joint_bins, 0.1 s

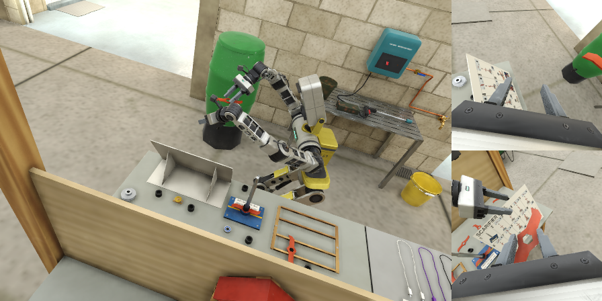R joints 134 1 -91 49 -71 73 21, 543 77 444, 61 41 -68, 56 -83 0, 41. L joints 119 26 -81 33 -67 84 -31, 637 211 386, 50 -53 -68, -72 -69 0, 60. Torso joints 253. Base. Camera 636 1287 1169, -9 -74 -66, -98 -5 18

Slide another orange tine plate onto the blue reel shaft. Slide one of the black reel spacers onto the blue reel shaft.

128 128 128 128 128 128 128 72 128 128 128 127 128 128 127 139 128 129 128 140
